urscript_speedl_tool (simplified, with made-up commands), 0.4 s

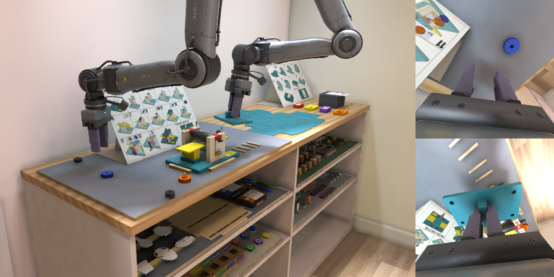R 92 312 1315, -17 98 -12, 47 -2 -88, 14. L -342 377 1140, 1 100 0, -24 0 -97, 39. Base. Camera 1307, 0 30 96, 100 0 0

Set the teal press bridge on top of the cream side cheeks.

right: speedl(in_tool([-0.221, 0.058, -0.016, -0.09, 0.04, -0.62]), a=5)
right: rq_move(255)
left: speedl(in_tool([-0.214, -0.053, 0.057, -0.01, 0.00, 0.65]), a=5)
left: rq_move(148)
set_base([0.000, 0.000, 0.000])
